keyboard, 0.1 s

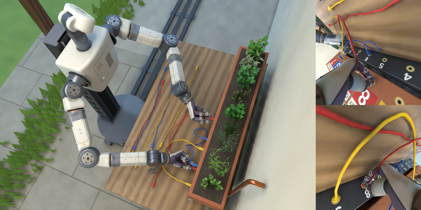R 34 1380 269, 86 15 -49, 28 66 70, 0, tips 16 45 123, 25 51 125, 7 61 127, -10 42 56, -22 42 51. L 144 1286 520, 94 16 -29, 33 -54 77, 0, tips 15 -40 124, 23 -46 124, 6 -58 127, -10 -42 60, -21 -40 54. Base. Camera 1422, -9 90 42, 99 10 0

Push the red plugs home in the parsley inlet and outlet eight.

-
